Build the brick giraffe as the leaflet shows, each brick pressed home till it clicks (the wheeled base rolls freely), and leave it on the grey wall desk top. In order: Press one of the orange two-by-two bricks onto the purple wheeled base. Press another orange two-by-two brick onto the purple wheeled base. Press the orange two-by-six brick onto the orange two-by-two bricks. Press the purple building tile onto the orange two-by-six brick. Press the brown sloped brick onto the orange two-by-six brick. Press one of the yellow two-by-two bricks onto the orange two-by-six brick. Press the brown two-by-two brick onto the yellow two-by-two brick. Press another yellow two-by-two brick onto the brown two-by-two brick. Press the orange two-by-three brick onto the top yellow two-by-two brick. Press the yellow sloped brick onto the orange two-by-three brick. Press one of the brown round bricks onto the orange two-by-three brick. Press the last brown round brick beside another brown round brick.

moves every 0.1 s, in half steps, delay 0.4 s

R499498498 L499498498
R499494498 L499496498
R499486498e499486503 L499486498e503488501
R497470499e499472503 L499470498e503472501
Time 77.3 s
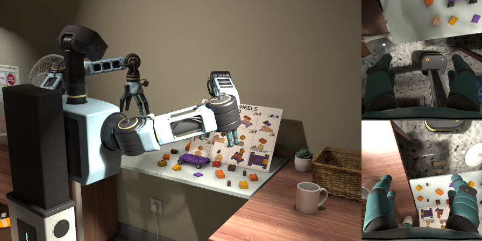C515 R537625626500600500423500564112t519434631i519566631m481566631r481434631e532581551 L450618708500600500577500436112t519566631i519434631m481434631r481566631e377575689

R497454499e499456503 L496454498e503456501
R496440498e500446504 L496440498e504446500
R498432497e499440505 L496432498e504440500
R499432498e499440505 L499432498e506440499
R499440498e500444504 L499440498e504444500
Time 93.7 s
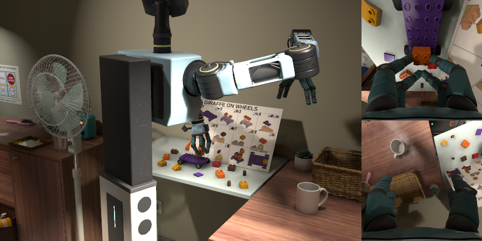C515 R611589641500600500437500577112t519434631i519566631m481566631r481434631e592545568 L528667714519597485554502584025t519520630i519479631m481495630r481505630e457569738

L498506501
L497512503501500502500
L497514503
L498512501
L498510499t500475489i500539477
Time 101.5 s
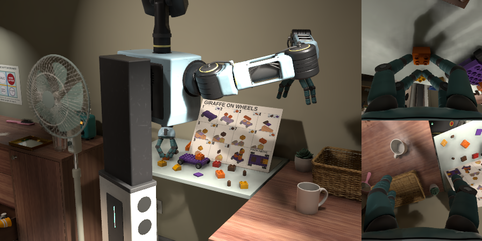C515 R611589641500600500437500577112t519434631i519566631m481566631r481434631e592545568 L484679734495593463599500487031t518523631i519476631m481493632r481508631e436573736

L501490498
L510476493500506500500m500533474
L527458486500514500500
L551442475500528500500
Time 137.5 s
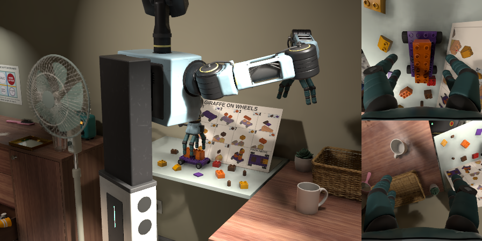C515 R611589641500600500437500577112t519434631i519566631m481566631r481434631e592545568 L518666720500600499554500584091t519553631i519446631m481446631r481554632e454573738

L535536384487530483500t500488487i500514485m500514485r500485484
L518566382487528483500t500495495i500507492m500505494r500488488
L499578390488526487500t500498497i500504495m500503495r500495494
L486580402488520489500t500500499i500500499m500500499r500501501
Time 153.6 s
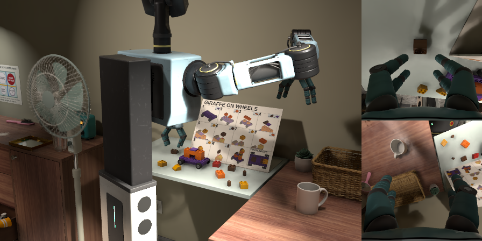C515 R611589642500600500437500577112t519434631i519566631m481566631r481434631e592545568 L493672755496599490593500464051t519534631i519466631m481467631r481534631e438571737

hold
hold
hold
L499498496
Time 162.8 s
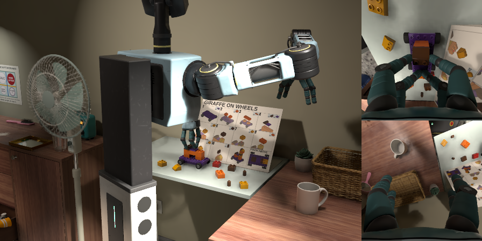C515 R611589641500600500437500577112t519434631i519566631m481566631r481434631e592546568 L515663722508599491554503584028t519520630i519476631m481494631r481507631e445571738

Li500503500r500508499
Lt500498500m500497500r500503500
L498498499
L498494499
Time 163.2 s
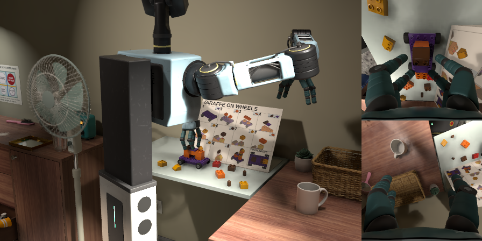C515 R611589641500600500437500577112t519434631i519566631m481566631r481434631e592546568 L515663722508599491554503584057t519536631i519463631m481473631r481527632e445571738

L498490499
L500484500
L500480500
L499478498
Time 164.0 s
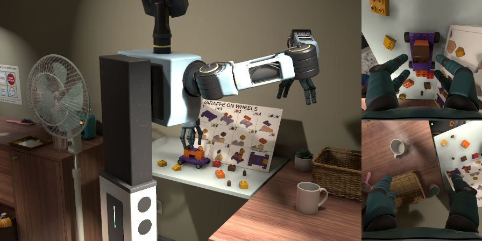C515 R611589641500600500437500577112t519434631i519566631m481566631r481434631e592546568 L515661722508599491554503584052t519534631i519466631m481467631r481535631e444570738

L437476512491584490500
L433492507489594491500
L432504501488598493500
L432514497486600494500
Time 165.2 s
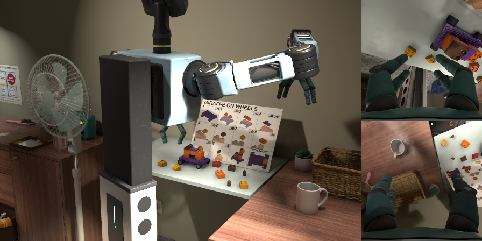C515 R611589641500600500437500577112t519434631i519566631m481566631r481434631e592545568 L491659723492595471597501476052t519534631i519466631m481466631r481535631e428568734

L465532466495536504500
L477520478498520501500
L485510485
hold
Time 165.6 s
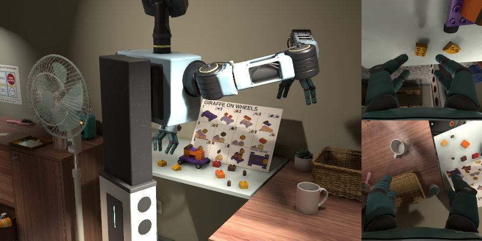C515 R611589641500600500437500577112t519434631i519566631m481566631r481434631e592545568 L481667717476593473575500434052t519534631i519466631m481466631r481535631e432570735

hold
hold
hold
L498510501501500502500t500495500i500505500m500505500r500495500
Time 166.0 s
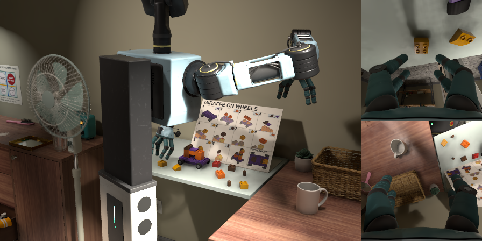C515 R611589641500600500437500577112t519434631i519566631m481566631r481434631e592545568 L477671713473593475567499425052t519534631i519466631m481466631r481535631e433572735

L498524501
L498536501t500495500i500505500m500505500r500495500
L498538499t500495500i500505500m500505500r500495500
L498534499t500495500i500505500m500505500r500495500
L498524499t500495500i500505500m500505500r500495500
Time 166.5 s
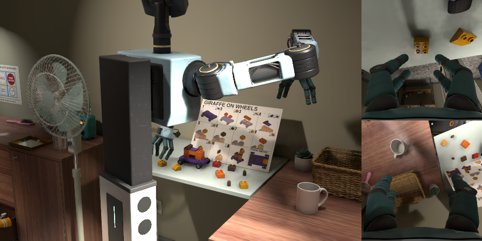C515 R611589641500600500437500577112t519434631i519566631m481566631r481434631e592545568 L477672713472593475567500425048t519532631i519468631m481468631r481533631e433572735

Lt500495500i500505500m500505500r500495500
Lt500495500i500505500m500505500r500494500
Lt500495500i500505500m500505500r500495500
Lt500501500i500501500m500505500r500495500
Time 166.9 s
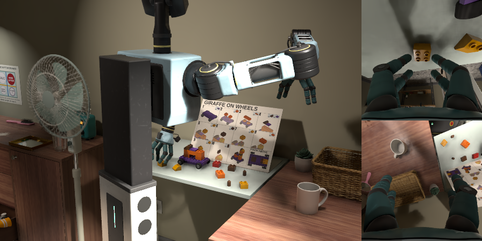C515 R611589641500600500437500577112t519434631i519566631m481566631r481434631e592545568 L477678713471592475567500425036t519526631i519473631m481474631r481527631e437574736

Lt500501500m500505500r500495500
Lm500505500r500495500
Lm500505500r500495500
Lm500505500r500495500
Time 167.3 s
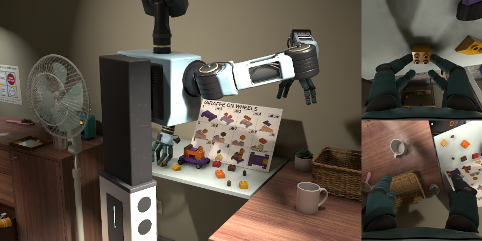C515 R611589641500600500437500577112t519434631i519566631m481566631r481434631e592545568 L477679713472593475567500425029t519522631i519477632m481480631r481521631e437575736

Lm500505500r500495500
Lm500505500r500495500
Lm500505500r500495500
Lm500505500r500495500
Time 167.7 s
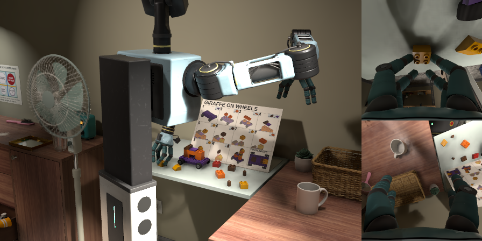C515 R611589641500600500437500577112t519434631i519566631m481566631r481434631e592545568 L477679713472593475567500425030t519523631i519477631m481485631r481516631e437575736

Lm500505500r500495500
Lt500499500i500502500m500501500r500499500
L500498500t500488496i500519494m500515492r500485492
L499492498t500478491i500533485m500528481r500472481
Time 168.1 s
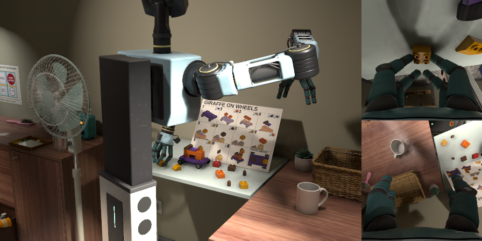C515 R611589641500600500437500577112t519434631i519566631m481566631r481434631e592545568 L477679713472593475567500425030t519523631i519477631m481491631r481510631e437575736

L507478494500506500500t500473487i500540477m500534473r500465473
L518458489500516500500
L536440481500534500500i500540476m500533474
L560432476500552500500t500475489
L581430477501568502500
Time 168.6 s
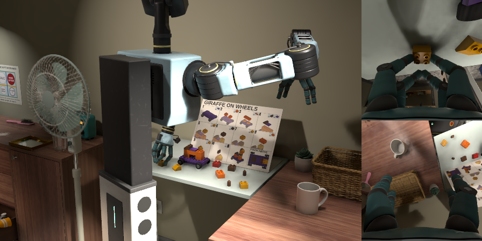C515 R611589641500600500437500577112t519434631i519566631m481566631r481434631e592545568 L477678713472593475567500425026t519521630i519479631m481495630r481506630e437575736

L594432481501578502500e612484511
L601438489501584502500
L603442497500586500500
L604448507500586500500
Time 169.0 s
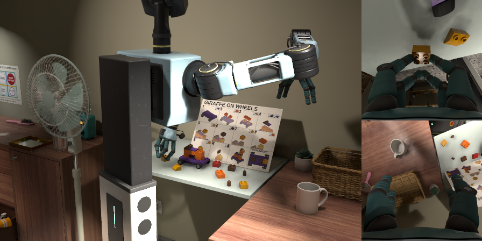C515 R611589641500600500437500577112t519434631i519566631m481566631r481434631e592545568 L481671711469593479554500416025t519520630i519479631m481496630r481505630e440573737

L602450514500586500500
L596458522500582500500
L588468531500576500500
L570482534500562500500
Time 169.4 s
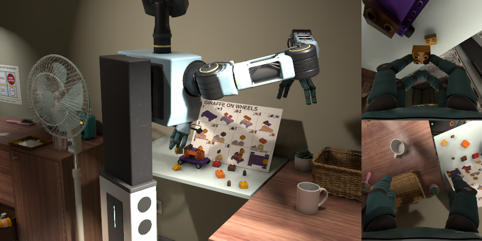C515 R611589641500600500437500577112t519434631i519566631m481566631r481434631e592545568 L497660709462592496512500401025t519520630i519479631m481496630r481505630e457571738

L552494535500548500500
L531504528500530500500
L516508518499518498500
hold
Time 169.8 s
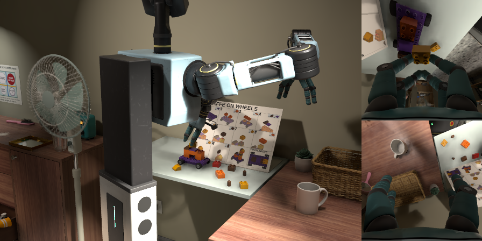C515 R611589641500600500437500577112t519434631i519566631m481566631r481434631e592545568 L514653713464592513466500406025t519520630i519479631m481496630r481505630e472568735

L501504502
hold
L498500499502500499500
hold
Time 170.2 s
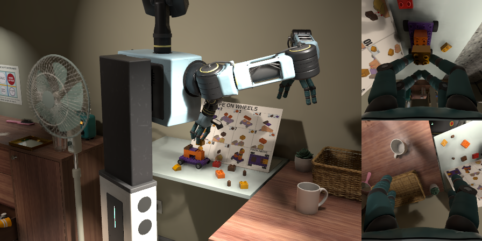C515 R611589641500600500437500577112t519434631i519566631m481566631r481434631e592545568 L521653718467592520447499415025t519520630i519479631m481496630r481505630e476567734

hold
L494510500503500497500
L491520498505500496500
L489524499
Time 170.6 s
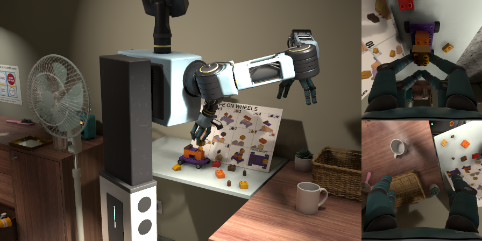C515 R611589641500600500437500577112t519434631i519566631m481566631r481434631e592545568 L521654718468592521445500416025t519520630i519479631m481496630r481505630e476567734

L494522500
hold
hold
hold
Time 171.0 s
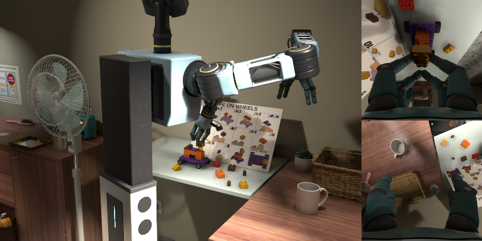C515 R611589641500600500437500577112t519434631i519566631m481566631r481434631e592545568 L521656718469592523445502416025t519520630i519479631m481496630r481505630e476568734

L498500499
hold
Lt499476489i500540475
hold
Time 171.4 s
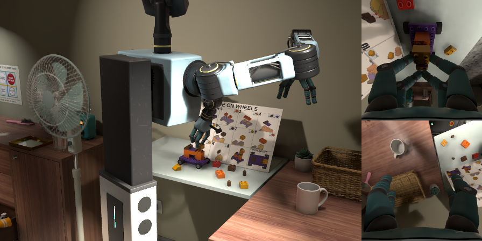C515 R611589641500600500437500577112t519434631i519566631m481566631r481434631e592545568 L520658718469592523445503416025t519520630i519479631m481496630r481505630e477569733

hold
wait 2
L498500501
hold
hold
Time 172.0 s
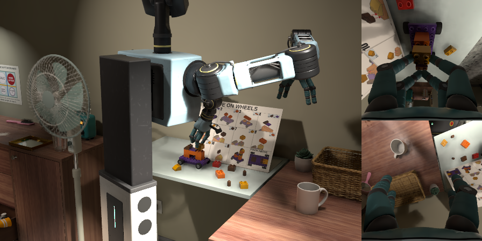C515 R611589641500600500437500577112t519434631i519566631m481566631r481434631e592545568 L520658718469592523445503416025t518520630i519479631m481496630r481505630e476569733

hold
L498504499501500498500
L498510499
L498512499501498498500
L498512501
L500508500
L498508501
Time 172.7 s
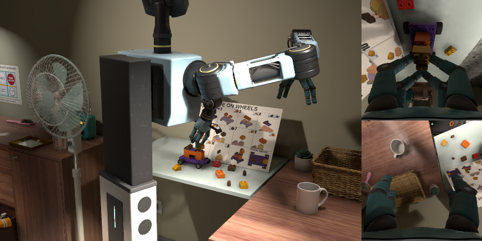C515 R611589641500600500437500577112t519434631i519566631m481566631r481434631e592545568 L520658718470592523445503416025t518520630i519479631m481496630r481505630e476569733

L498512501
L498516501
L498522501
L496528501t501476490
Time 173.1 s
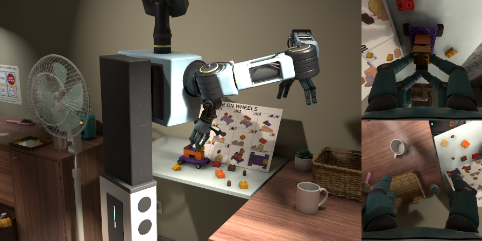C515 R611589641500600500437500577112t519434631i519566631m481566631r481434631e592545568 L520660718470593523446504416024t518520630i519479631m481496630r481505630e477570733

Lt501475489i500539477
hold
L493514504
L495494504
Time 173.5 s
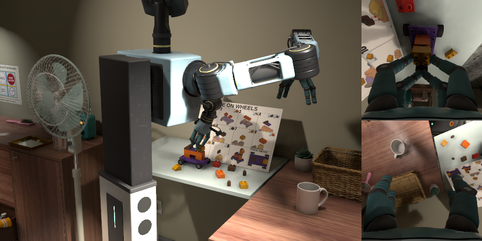C515 R611589641500600500437500577112t519434631i519566631m481566631r481434631e592545568 L521661718471593524446505416024t518519629i519479630m481496630r481505630e477571733

L495494504
hold
hold
hold
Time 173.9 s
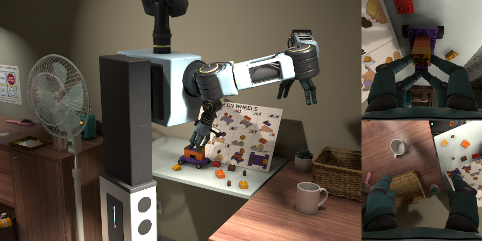C515 R611589641500600500437500577112t519434631i519566631m481566631r481434631e592545568 L521662718471593523446504416024t518520629i519479630m481496630r481505630e477572733

hold
hold
hold
hold
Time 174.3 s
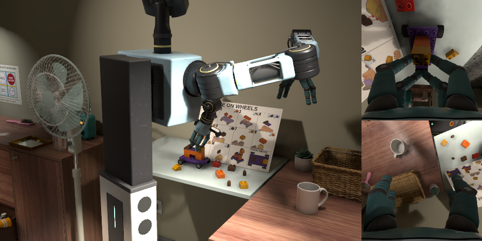C515 R611589641500600500437500577112t519434631i519566631m481566631r481434631e592545568 L520662719470593523446504416025t519520629i519479630m481496630r481505630e477571733

Lt500483494i500528488m500523485r500476485
Lt500496499i500507498m500506497r500494497
Lt500501500i500499500m500498500r500502500
Lt500503500i500497500m500497500r500504500
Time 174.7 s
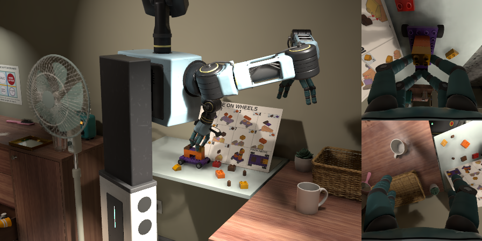C515 R611589641500600500437500577112t519434631i519566631m481566631r481434631e592545568 L520662719470593524446504416025t519520629i519479630m481496630r481505630e477571733

Lt500507500i500494500m500492500r500509500
Lt500518501i500483500m500475501r500525501
Lt500514501i500486500m500475501
Lt500506500i500494500r500518500
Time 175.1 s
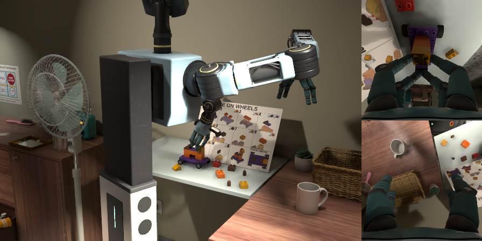C515 R611589641500600500437500577112t519434631i519566631m481566631r481434631e592545568 L520662719470593524446504416029t519521630i519476631m481494630r481507630e477571733

Lt500498500i500501500
Li500503500m500496500
L498498499
L498496499
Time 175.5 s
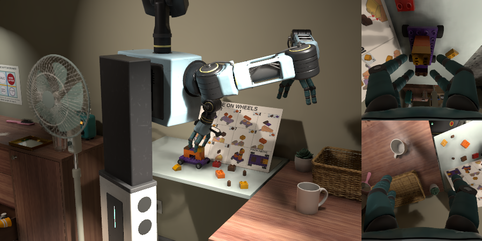C515 R611589641500600500437500577112t519434631i519566631m481566631r481434631e592545568 L520662719470593524446504416057t519537631i519463631m481472631r481528631e477571733

L498490499
L498484499
L498480499
L500480500e499482502
L501476498499496498500
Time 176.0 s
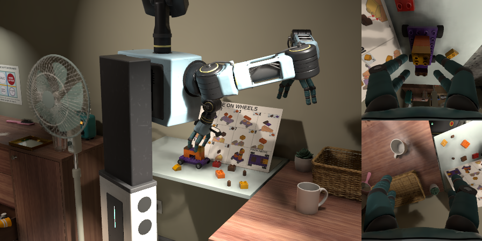C515 R611589641500600500437500577112t519434631i519566631m481566631r481434631e592545568 L520662718470593524446504416052t519534631i519465631m481467631r481534631e477571733

L511464495497482497500
L521456488496462495500
L538460481495438491500
L550472473495420489500
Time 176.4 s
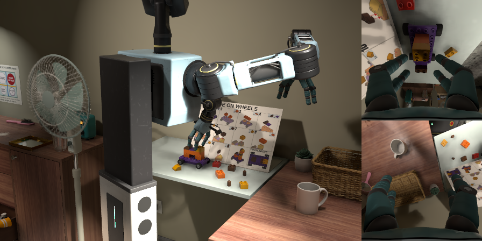C515 R611589641500600500437500577112t519434631i519566631m481566631r481434631e592545568 L520659718471593523446504416052t519534631i519466631m481467631r481534631e476569733

L558490469496408487500
L561502468497404484500
L563516467499402484500
L563526465501402483500
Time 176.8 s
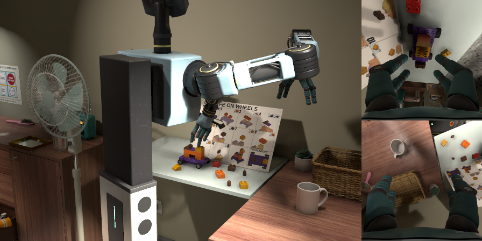C515 R611589641500600500437500577112t519434631i519566631m481566631r481434631e592545568 L523653717470594517461504408052t519534631i519466631m481466631r481534631e477567733

L563536465503402482500
L565542465506404484500
L564552463506406484500
L564556463508408485500e536530473
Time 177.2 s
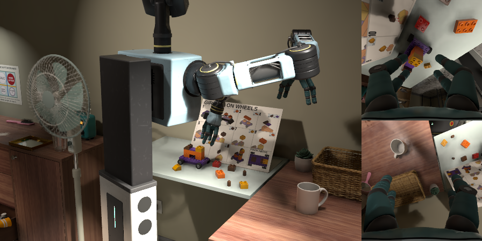C515 R611589641500600500437500577112t519434631i519566631m481566631r481434631e592545568 L534653711473596500513503401052t519534631i519466631m481466631r481534631e480570732

L562560463509416487500e539532468
L559558466509428489500
L552550470508446491500
L541540476507464494500
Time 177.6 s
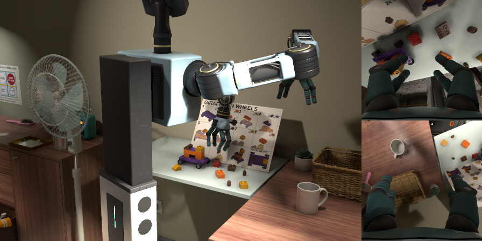C515 R611589641500600500437500577112t519434631i519566631m481566631r481434631e592545568 L544659705484598490563502422052t519534631i519466631m481466631r481534631e485576728

L527526484505480494500
L514514490
hold
hold
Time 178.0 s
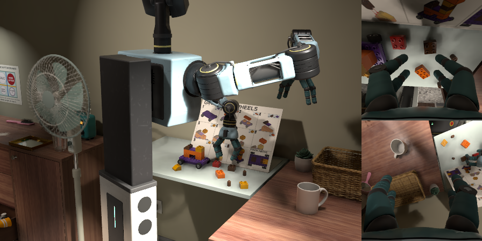C515 R611589641500600500437500577112t519434631i519566631m481566631r481434631e592545568 L555669700493599489590501456052t519534631i519466631m481466631r481534631e491581723

L498500501500500500500
hold
hold
hold
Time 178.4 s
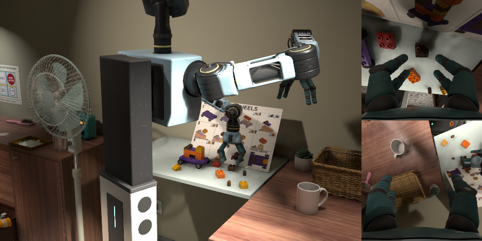C515 R611589641500600500437500577112t519434631i519566631m481566631r481434631e592545568 L558672697496599491593500464052t519534631i519466631m481466631r481534631e494583720

L496510499t500498500i500502500m500502500r500498500
L496522499t500495500i500505500m500505500r500495500
L496534499
L498538499t500495500i500505500m500505500r500495500
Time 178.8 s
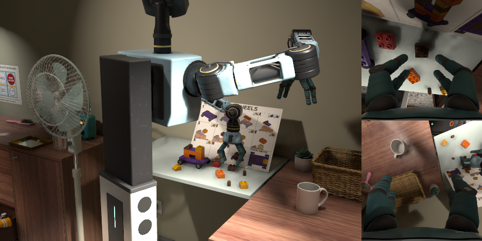C515 R611589641500600500437500577112t519434631i519566631m481566631r481434631e592546568 L559672697496599491593500464052t519534631i519466631m481466631r481534631e494583720

L499532498499500498500t500495500i500505500m500505500r500495500
L498524501i500505500m500505500r500495500
L498512501t500496500i500505500m500505500r500495500
Lt500496500i500505500m500505500r500495500
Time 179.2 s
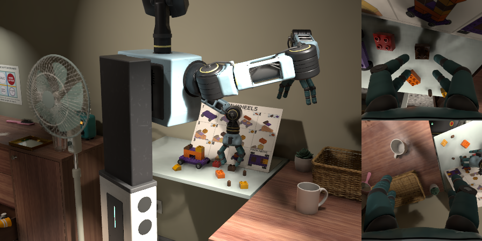C515 R611589641500600500437500577112t519434631i519566631m481566631r481434631e592546568 L558675697496599491593501464045t519530631i519469631m481470631r481531631e494585719

Lt500496500i500505500m500505500r500495500
Lt500496500i500505500m500505500r500495500
Lt500501500i500499500m500505500r500495500
Lt500501500m500505500r500496500
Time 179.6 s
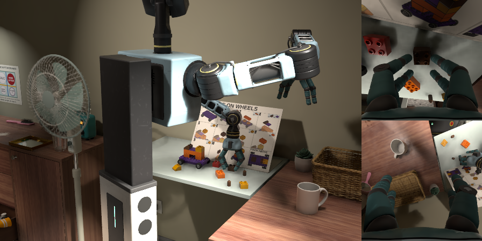C515 R611589641500600500437500577112t519434631i519566631m481566631r481434631e592545568 L558680697496599490593500464034t519525631i519474631m481475631r481525631e495587717

Lm500505500r500496500
Lm500505500r500496500
Li500501500m500505500r500496500
Lm500505500r500496500
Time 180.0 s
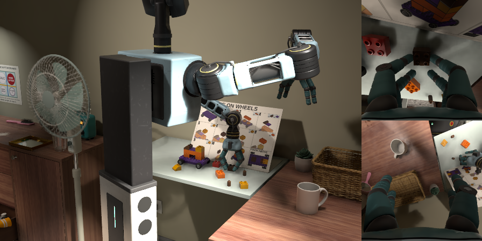C515 R611589641500600500437500577112t519434631i519566631m481566631r481434631e592545568 L558680697496599490593500464029t519522631i519477631m481481631r481520631e495588717

Lm500505500r500496500
Lm500505500r500496500
Lm500505500r500496500
Lm500505500r500496500
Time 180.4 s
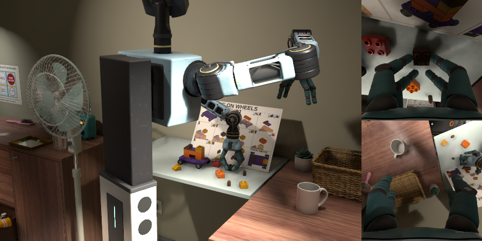C515 R611589641500600500437500577112t519434631i519566631m481566631r481434631e592546568 L558680697496599490593500464031t519523631i519476631m481486631r481515631e495588717

L496496501m500504500r500496500
L496490501r500496500
L485474504500502500500t500494499i500509498m500509496r500492497
L468452511500506500500t500483494i500525490m500523486r500478487
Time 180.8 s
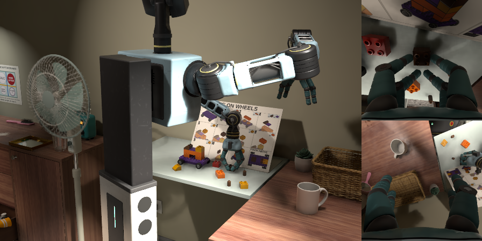C515 R611589641500600500437500577112t519434631i519566631m481566631r481434631e592546568 L558680697496599490593500464031t519523631i519476631m481492631r481511631e495588717

L442430521500510500500t500475489i500537481m500534474r500467476
L416412533500514500500t500474487i500539478m500535471r500465473
L395402541498516501500m500535471
L384398544498518501500t500475489m500535472
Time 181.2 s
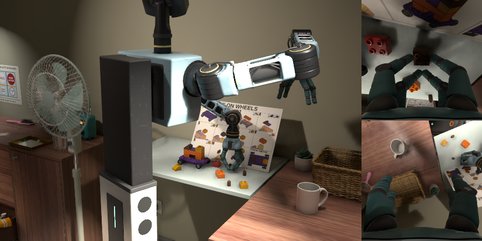C515 R611589641500600500437500577112t519434631i519566631m481566631r481434631e592546568 L558679698496599490593500464029t519522631i519477631m481495632r481508631e494587718

L382404545499518502500t500476489i500540477
L385414542499518502500
L398434538499514504500
L415456531499512504500
